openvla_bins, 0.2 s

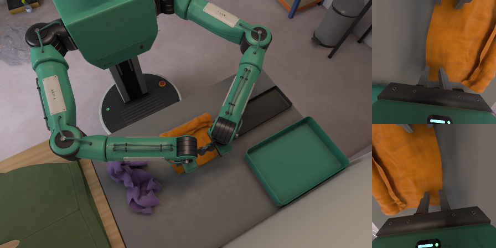R -2 158 1004, -2 38 93, 45 83 -33, 25. L 126 99 1028, 0 37 93, -46 -83 33, 25. Base. Camera 1767, -2 -42 -91

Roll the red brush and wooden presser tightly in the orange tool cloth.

132 139 134 122 131 127 57 132 138 134 122 131 127 57 128 128 128
